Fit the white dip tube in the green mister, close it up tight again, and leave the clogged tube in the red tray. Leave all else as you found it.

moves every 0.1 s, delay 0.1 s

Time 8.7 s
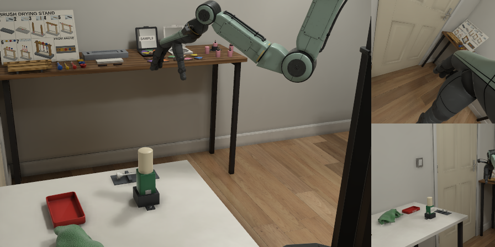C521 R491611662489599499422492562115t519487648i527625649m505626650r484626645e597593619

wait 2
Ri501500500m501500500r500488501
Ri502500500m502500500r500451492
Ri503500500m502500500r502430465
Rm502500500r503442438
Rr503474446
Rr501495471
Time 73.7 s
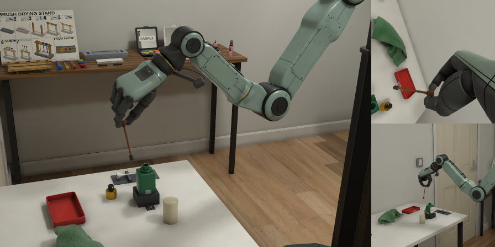C521 R464611536462591518433487427005t519538648i521571650m508554575r487551568e566610582

R467506500479511485500
R467506501479512486500
R467507501479512486500
R467508501479513486500
R467508501480514487500
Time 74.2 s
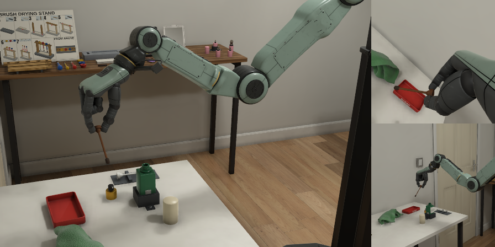C521 R448615535491599485416485449005t520538648i521572650m508554575r486552568e550599587

R467509501482514487500
R468509500483513488500
R471509501485512491500
R475509500488510492500
R481511500490508494500
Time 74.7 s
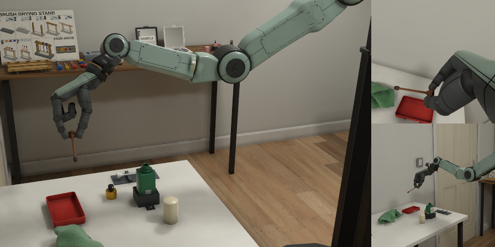C521 R431619534507589454404495474005t520538648i521572650m508554575r486552568e538585590

R488514500493506496500
R495514500496505497500
R498507500498503499500
hold
hold
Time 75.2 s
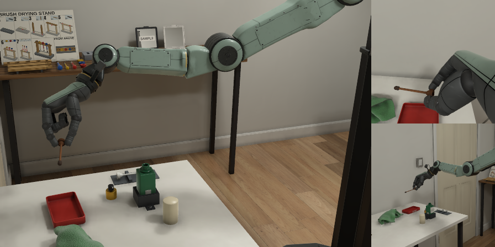C521 R425624533510582443401501484005t520538648i521572650m508554575r486552568e533577591

hold
R500502500
R500507500e500507500
R500514500e500516500
R500521500e500521500
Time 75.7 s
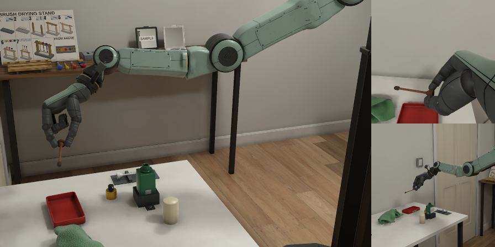C521 R425626533509582443401500484005t520538648i521572650m508554575r486552568e533578591

R500525499e500521500
R500525500e500520500
R500521500e500520500
R500520500e500520500
R500520500e500520500
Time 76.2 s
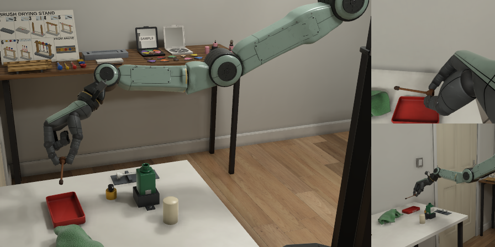C521 R425638533509582443401500484005t520538648i521572650m508554575r486552568e533590591

R500519500e500520500
R500519500e500520500
R500519500e500520500
R500520500e500520500
R500517500e500521500
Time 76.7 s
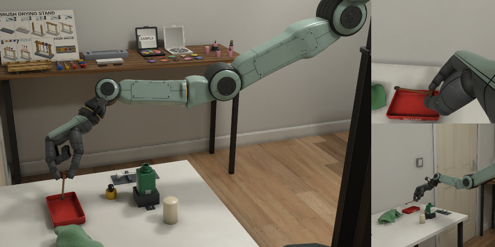C521 R425649533509582443401500484005t520538648i521572650m508554575r486552568e533601591

R500511500e500519500
hold
hold
hold
hold
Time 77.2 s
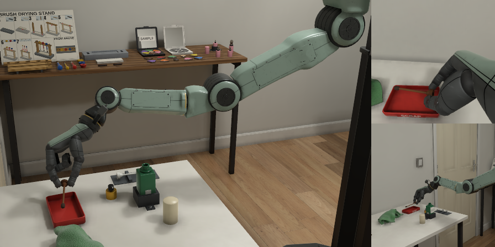C521 R425654533509582443401500484005t520538648i521572650m508554575r486552568e533608591

hold
R501508499
R502514498
R502518498500499500500
R500517499
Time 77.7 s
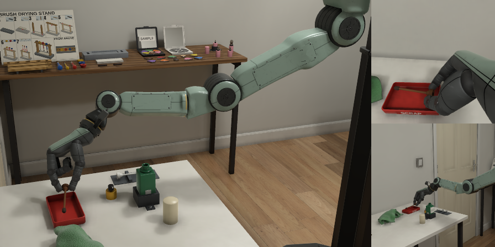C521 R425658533509582443401500484005t520538648i521572650m508554575r486552568e534608591

R500514500
R500510500
R500508500
R500506500
R501505500
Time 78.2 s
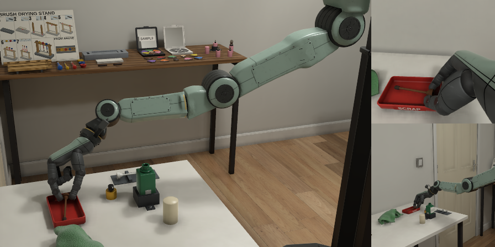C521 R425664532509582443401500484005t520539648i521572650m508554575r486552568e532605591

hold
hold
R501502500500503500500t501509497i502490497
R501501500500505500500t500503499i500496499
Rt500499500i500501500
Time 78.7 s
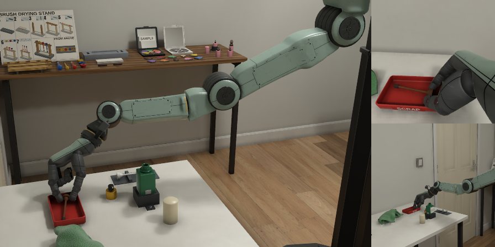C521 R426666533508582443401500487005t521539648i521572650m508554575r486552568e533607591

R500497499500502500500
R500487500t500499500i500501500
R500477500
R501474501503501498500t500497500i499502500
R504478503506503494500t500493500i499508499m500498503r500499503
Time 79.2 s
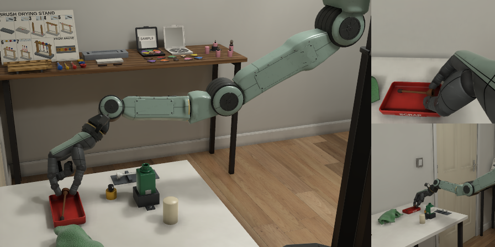C521 R426659533506582444401501490009t520536648i521574651m508554575r486552568e536611591

R507484507509505491500t500490500i499510499m500499505r500499506
R511491511511507490500t499489500i499512499m500499510r501499506
R515494515514510488500t499489500i499511500m500500510r501499506
R518494517517513486500t500489500i500511500r500499505
R518493517518516488500t500491500i500508500m499500504r500498505
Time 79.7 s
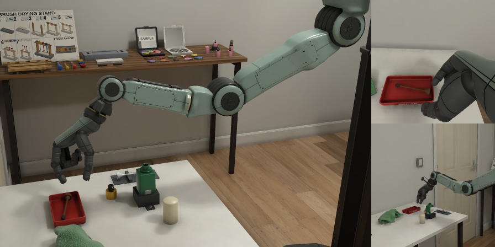C521 R432653539515590459402520506030t519522648i519590650m508552587r487550576e536610587

R518495517519519490500t500495500
R519496516518521493500
R518495516517522496500m500500501
R518497517517522498500
R519496516517523499500
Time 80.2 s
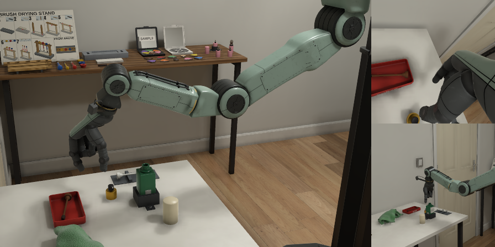C521 R442650549516597482416523550040t519515648i520596649m508552589r487548579e538609579

R519496516516523501500
R519496517514523504500
R521497518513523506500
R521497518513522507500
R518500516511518506500
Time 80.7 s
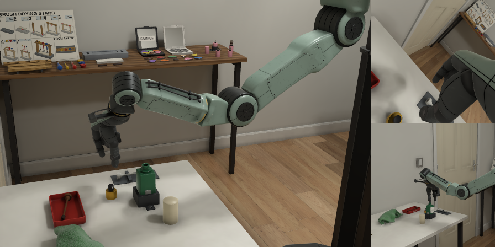C521 R452648560506600502446501584040t519515648i520596649m508552590r487548580e543612572

R514504512509515504500
R509510508507511502500
R504513504505507502500
R502510501
hold
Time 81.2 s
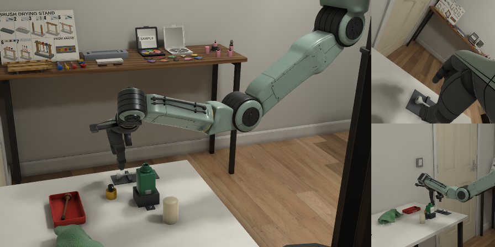C521 R457651565500599515466486593040t519515648i520596649m508552590r487548580e546615569

R500500500500500500500
hold
R500501500t500502500i500498500
R500508501t500506500i500495500
R499516502t500509500i500492500
R499521503t500511500i500490500
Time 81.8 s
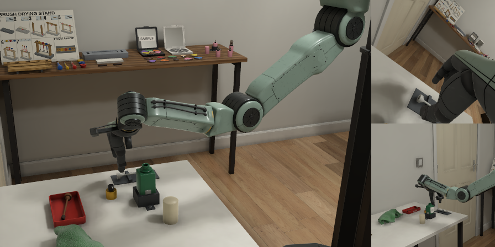C521 R457654565500599515466486593035t519519648i520593649m508552590r487548580e546616569

R500522504t500510500i501489500
R500520503t500509500i501489500
R500517502t500509500i501490500
R499512502t500509500i501490500
R500509502t500510500i501490500
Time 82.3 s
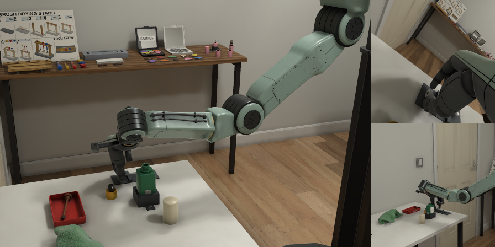C521 R457665567500599515466486593012t519534649i521577650m508552590r487548580e547618571

Rt500509500i500497500
Rt501500500i500501500
Rt501504498i501495498m500500499r500500499
R500505502t501509496i502488496m500499496r500500497
Rt502515495i502485495r500500496
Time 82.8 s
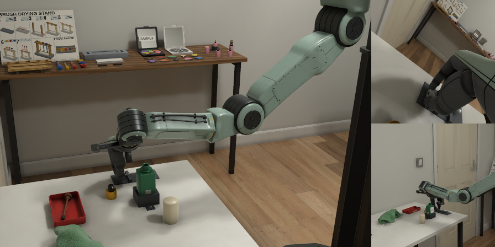C521 R457665567500599514466487593006t519537649i522572649m508552589r487548579e547618571

Rt502515496i502488496m500500496r500500496
Rm500500496r500500497
Rm500500496r500500497
Rm500500496r500501497
Rm500500496r500501497
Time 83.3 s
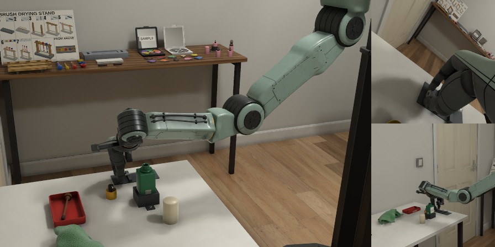C521 R457665566500599514466487593004t519537648i522570649m508552582r487548573e547618571

Rt502511497i501492497m500500498r500500498
R500506502501497499500t500504499i500497499m500500501r500499501
R500507502501495499500t500499500i500501500m500500503
R500508502501498500500m500500502r500500502
R501508502501502500500t500499500
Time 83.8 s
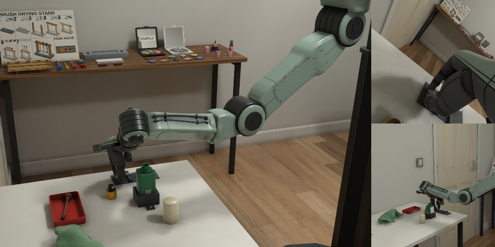C521 R457665567499599514462487592006t519537648i522572649m508552582r487548572e548619571

R501508502501503499500t500498500i500500499
R500508502501503499500t501497501i500502500
Rt501496501
R501507502t501496501
Rt501495501
